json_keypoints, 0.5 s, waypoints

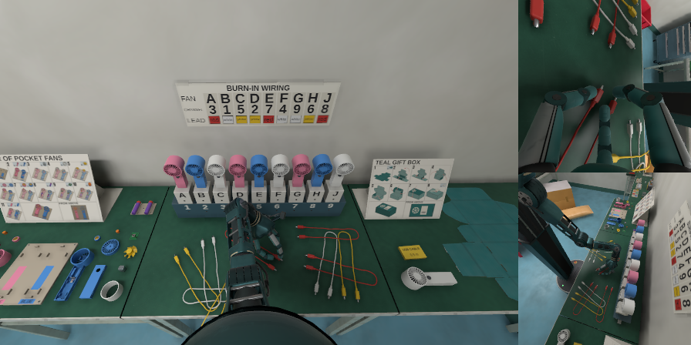R 445 -65 31, -57 -47 -67, -81 45 37, 29, tips 0 -23 152, 20 11 152, -20 11 152. Base. Head 0 46. Camera 110 -1 813, 70 0 -72, 0 -100 0
{"arm": {"points": [513.7, -7.8, 111.9, 465.1, -75.7, 22.3, 425.4, -53.7, 40.5], "thumb": [0.0, -22.8, 152.3], "index": [19.7, 11.4, 151.9], "middle": [-19.7, 11.4, 151.9]}, "base": [0.0, 0.0, 0.000], "head": [0.001, 0.798]}

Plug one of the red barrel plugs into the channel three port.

{"arm": {"points": [509.4, -10.0, 95.0, 460.5, -78.1, 6.0, 422.1, -57.3, 23.6], "thumb": [0.0, -20.8, 152.3], "index": [19.4, 11.1, 152.1], "middle": [-18.3, 10.7, 152.6]}, "base": [0.0, 0.0, -0.001]}
